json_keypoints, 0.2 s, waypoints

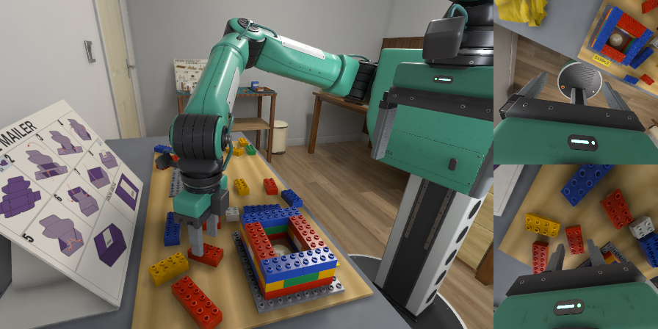R 671 -93 54, 0 -1 -100, -79 -62 0, 46. L 455 134 259, 0 0 -100, 0 -100 0, 110. Base. Camera 799 264 389, -47 -77 -42, -86 51 3
{"right": {"points": [670.8, -92.1, 174.1, 696.7, -72.5, 54.0, 645.0, -113.2, 54.2]}, "left": {"points": [454.8, 133.9, 379.1, 454.6, 69.0, 259.0, 454.5, 199.0, 259.1]}, "base": [0.0, 0.0, 0.000]}

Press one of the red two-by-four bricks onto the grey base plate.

{"right": {"points": [670.6, -92.3, 174.1, 696.5, -72.6, 54.0, 644.9, -113.4, 54.2]}, "left": {"points": [454.8, 134.1, 379.1, 454.7, 69.2, 259.0, 454.6, 199.2, 259.1]}, "base": [-0.1, -0.2, 0.000]}
